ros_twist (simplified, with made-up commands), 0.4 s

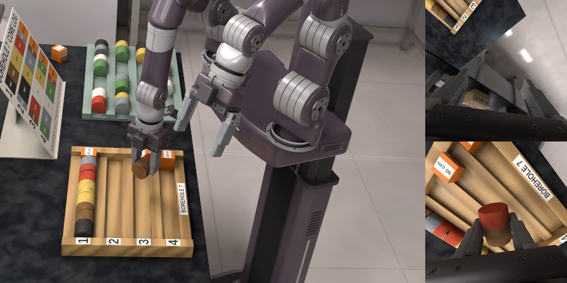R 344 -27 970, 0 -1 -100, -56 83 -1, 46. L 379 298 1294, 37 13 -92, -32 95 0, 94. Base. Camera 922 1259 2080, -42 -70 -58, -89 43 13

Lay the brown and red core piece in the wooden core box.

right_twist: {linear: {x: 0.098, y: 0.259, z: -0.011}, angular: {x: 0.00, y: 0.01, z: 1.29}}
right_gripper: {position: 0.033}
left_twist: {linear: {x: 0.000, y: 0.002, z: -0.001}, angular: {x: 0.00, y: 0.00, z: 0.00}}
left_gripper: {position: 0.094}
cmd_vel: {linear: {x: 0.000, y: 0.000}, angular: {z: 0.000}}
